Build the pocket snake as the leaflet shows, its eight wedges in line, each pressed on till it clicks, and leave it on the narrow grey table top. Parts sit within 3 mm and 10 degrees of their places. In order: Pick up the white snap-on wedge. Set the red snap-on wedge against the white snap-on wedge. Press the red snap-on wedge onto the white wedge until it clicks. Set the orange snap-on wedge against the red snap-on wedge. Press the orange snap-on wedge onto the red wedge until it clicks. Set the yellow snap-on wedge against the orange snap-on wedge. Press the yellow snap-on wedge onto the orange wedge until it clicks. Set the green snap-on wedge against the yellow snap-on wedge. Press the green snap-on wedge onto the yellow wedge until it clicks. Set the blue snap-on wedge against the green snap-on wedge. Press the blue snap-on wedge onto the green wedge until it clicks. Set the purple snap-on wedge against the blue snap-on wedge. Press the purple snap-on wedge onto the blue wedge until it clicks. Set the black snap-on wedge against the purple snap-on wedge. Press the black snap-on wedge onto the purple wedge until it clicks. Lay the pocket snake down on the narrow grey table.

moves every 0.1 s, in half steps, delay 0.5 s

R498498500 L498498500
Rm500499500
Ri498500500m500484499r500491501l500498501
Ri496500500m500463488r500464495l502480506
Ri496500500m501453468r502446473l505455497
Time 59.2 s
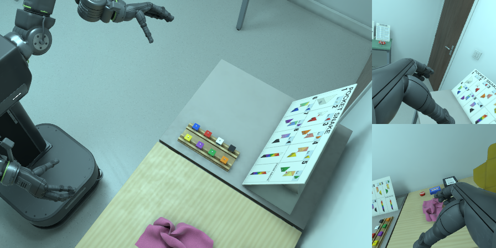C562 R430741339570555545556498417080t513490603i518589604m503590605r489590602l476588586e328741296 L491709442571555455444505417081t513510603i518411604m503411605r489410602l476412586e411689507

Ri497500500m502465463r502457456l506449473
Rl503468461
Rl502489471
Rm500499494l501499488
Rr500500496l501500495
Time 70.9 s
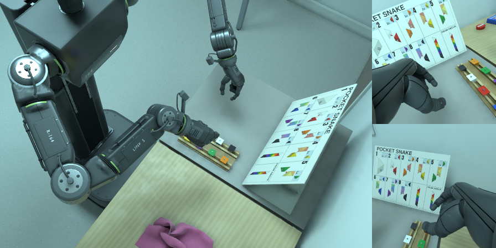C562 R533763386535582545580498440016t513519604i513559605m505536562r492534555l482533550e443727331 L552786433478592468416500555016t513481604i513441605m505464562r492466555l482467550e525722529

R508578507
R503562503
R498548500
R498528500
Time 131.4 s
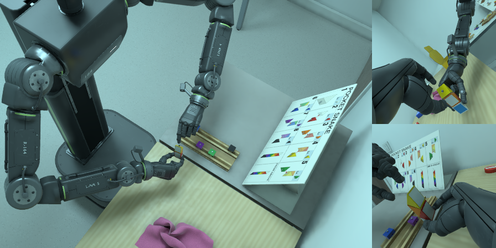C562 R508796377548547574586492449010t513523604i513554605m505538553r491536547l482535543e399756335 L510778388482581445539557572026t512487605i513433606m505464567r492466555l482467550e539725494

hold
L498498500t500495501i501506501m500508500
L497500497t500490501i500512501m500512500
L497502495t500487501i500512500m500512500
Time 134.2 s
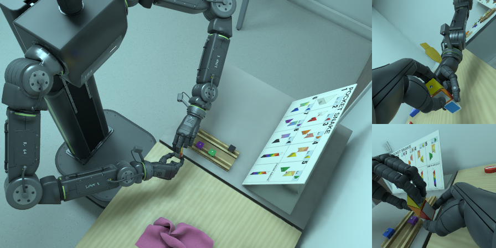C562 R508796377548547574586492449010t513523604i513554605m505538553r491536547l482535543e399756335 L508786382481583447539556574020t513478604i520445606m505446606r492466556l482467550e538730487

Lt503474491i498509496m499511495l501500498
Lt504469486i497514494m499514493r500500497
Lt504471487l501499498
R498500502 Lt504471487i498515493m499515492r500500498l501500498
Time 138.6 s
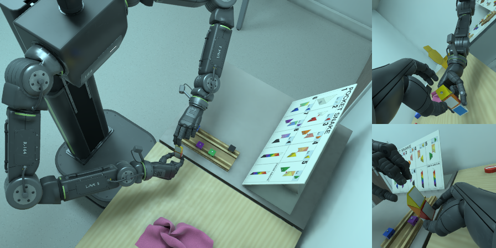C562 R508796377548547574586492449010t513523604i513554605m505538553r491536547l482535543e399756335 L509780385481581445538558572041t512487604i520434605m506433605r492466555l482467550e539727491

L497516495
L497512497
L498508498t500497500i500502500m500503500
L498504500500500500500t500495500i500508500m500508500
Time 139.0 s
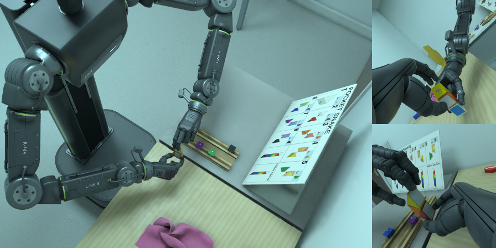C562 R508796377548547574586492449010t513523604i513554605m505538553r491536547l482535543e399756335 L508783383480581444538559571041t512487604i520434605m506433605r492466555l482467550e538730489

L498500500i500510500
L498498500500502502500t500496500i500504500
Lt500496500i500504500m500504500
hold
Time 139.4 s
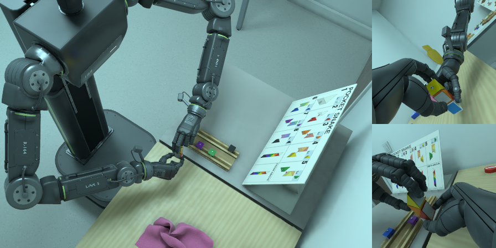C562 R508796377548547574586492449010t513523604i513554605m505538553r491536547l482535543e399756335 L508786382480581444538559571040t512487604i520434605m506434605r492466555l482467550e537733488

Lt500497500
Lm500502500
Lt501490498i499504499m500506498r500500499l500500499
Lt500497500i500504500m500505500r499500500l500500501
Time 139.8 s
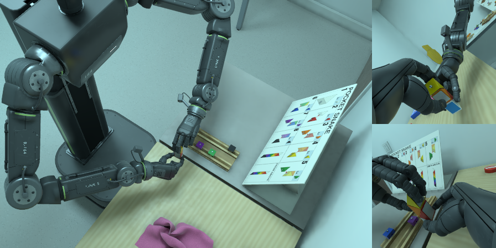C562 R508796377548547574586492449010t513523604i513554605m505538553r491536547l482535543e399756335 L508786382479581444538559571028t512482604i520442605m506441605r492466555l482467550e538732488

Lt500497500m500505500
Lt500500501i500499500m499500500r500500501l500500501
Lt501487496i499504498m499504497r500500499l500500499
Lt503476491i498509497m499509495r500500497l500500498
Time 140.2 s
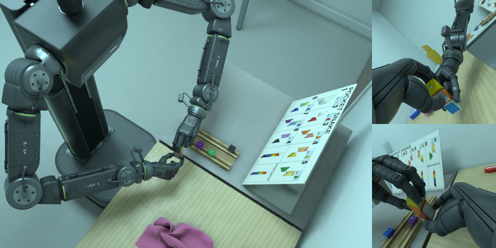C562 R508796377548547574586492449010t513523604i513554605m505538553r491536547l482535543e399756335 L508786382479581445538559571022t512479604i520444605m506444605r492466555l482467550e538732488

Lt503472488i498513496m500513494l501500498
Lt503475489i498513496l501500498
Lt503474489i498514495m499515494r500500498l501500498
Lt503474488r500500498
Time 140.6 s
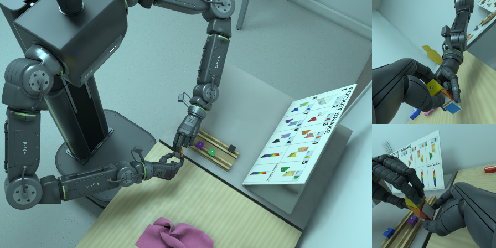C562 R508796377548547574586492449010t513523604i513554605m505538553r491536547l482535543e399756335 L508786382479581445538559571017t513476604i520447605m505447605r491466555l482467550e538732488

Lr500500498l500500498
Li499513495r500500498l500500498
Lr500500498
Lr500499498l500499498
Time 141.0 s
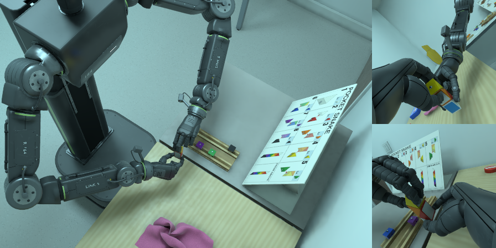C562 R507796377548547574586492449010t513523604i513554605m505538553r491536547l482535543e399756335 L508786382479581445538559571012t513473604i519448605m506448605r491466552l482467547e538732488

Lm501514493r500499498
hold
Lr500499499l500499499
hold
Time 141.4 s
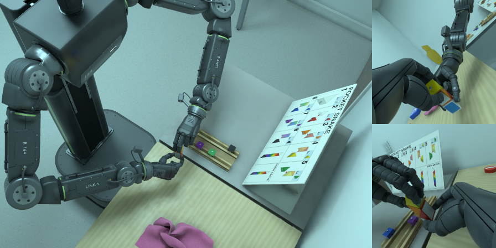C562 R507796377548547574586492449010t513523604i513554605m505538553r491536547l482535543e399756335 L508786382479581445538559571012t513473604i519448605m504449605r492467550l482467545e538732488

Lr500499499l500499499
Lr500499499
hold
hold
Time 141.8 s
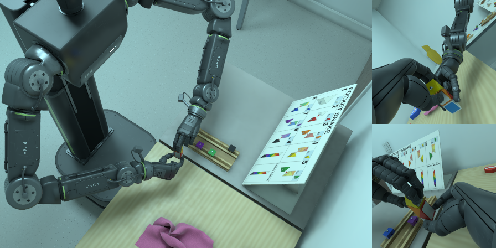C562 R507796377548547574586492449010t513523604i513554605m505538553r491536547l482535543e399756335 L508786382479581445538559571011t513473604i520449605m507449605r492466548l482466544e538732488

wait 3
Li498512495
Lm497514492
hold
hold
Lm500514493
hold
hold
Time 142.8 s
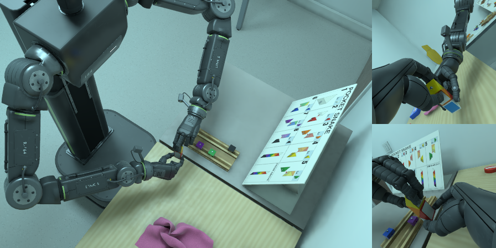C562 R507796377548547574586492449010t513523604i513554605m505538553r491536547l482535543e399756335 L508786382479581445538559571011t513473603i519449605m506449605r492464547l482465543e538732488

hold
hold
Lt502474488
hold
hold
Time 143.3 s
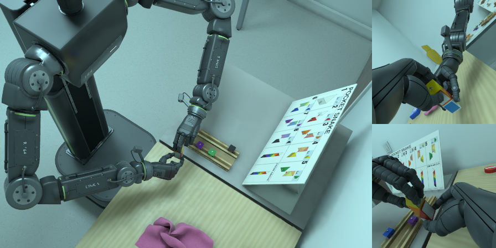C562 R507796377548547574586492449010t513523604i513554605m505538553r491536547l482535543e399756335 L508786382479581445538559571011t513473603i519448605m504449605r492464547l482465543e538732488

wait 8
Lm500514492
hold
hold
Lt502474488
hold
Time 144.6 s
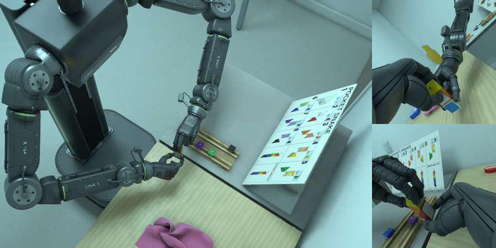C562 R507796377548547574586492449010t513523604i513554605m505538553r491536547l482535543e399756335 L508786382479581445538559571011t512473603i519449605m504449605r492464547l482465543e538732488

Lt501486495i500506498m501508496
L498498502498498498500t501500500i500500501m500501500
Lt500501500i500499500m500499500
Lt500501500i500498500m500498500
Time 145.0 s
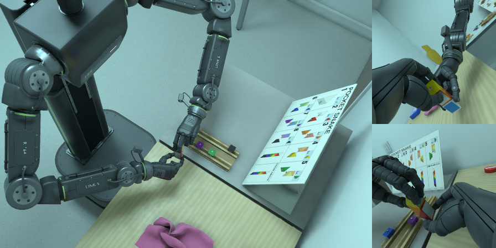C562 R507796377548547574586492449009t513524604i513554605m505538553r491536547l482535543e399756335 L508786382479581445538559571011t512473603i519449605m502449605r492464547l482465543e538732488

Lt500501499i500498499m500498499
L500500500t500502500i500497500m499498500
L500496502t500509500i500491500m500491500r500500502l500501503
L501486506t501509501m502491501r500501503
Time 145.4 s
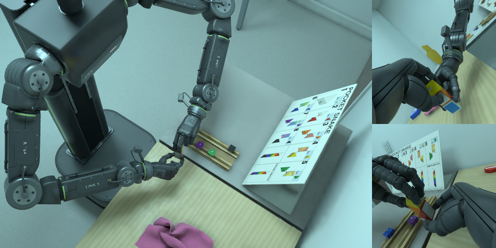C562 R508796377548547574586492449010t513524604i513554605m505538553r491536547l482535543e399756335 L508786382480580444538559571015t512475604i519447605m502447605r492464547l482465543e537733488

L503474516r500501506l501502505
L506462525i501497500m502497500r500501505l500500503
L506460529l500500502
L508466527l500500501
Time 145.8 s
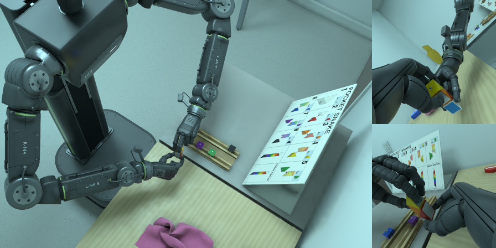C562 R508796377548547574586492449010t513524604i513554605m505538553r491536547l482535543e399756335 L508786382480580444538559571026t512480604i519441605m502441605r492464548l481466544e537733488

L506478519m501500500r500500502l500500501
hold
Ll500500501
Ll501501501
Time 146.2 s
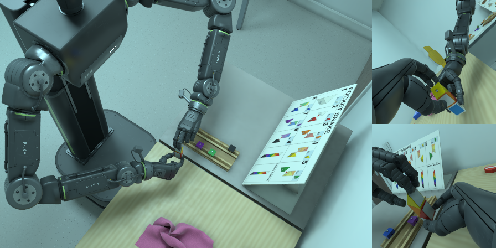C562 R508796377548547574586492449010t513524604i513554605m505538553r491536547l482535543e399756335 L509780385480580444538559571036t513485604i520437605m504437605r492466553l482466548e538728492

Ll501501501
hold
Li500499501
Rt500514496 Lt500506501i499492502m499508496
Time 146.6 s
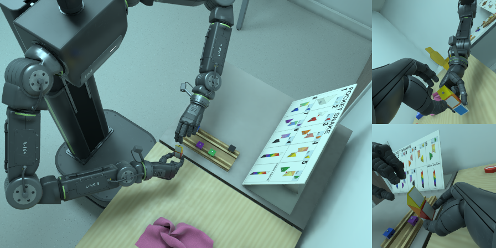C562 R508796378548547574586492449010t513524604i513554605m505538553r491536547l482535543e399756335 L510778388480580444538559571036t513485604i520436605m505437605r492466555l482467550e539726494

Lt500515501i496484501m499519483
Lt500521500i496480499m500525467
Lt500519498i495483497m501517463
Li496490497m501508478
Lm500501490
Lm500500496
hold
Lm500500499
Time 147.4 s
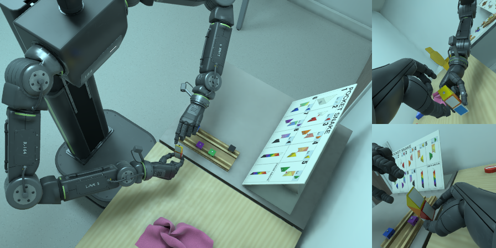C562 R508796377548547574586492449009t512524604i513554605m505538553r491536547l482535543e399756335 L510778388480580444538559571051t513503605i517417606m504460580r492466555l482467550e539726494

hold
hold
hold
hold
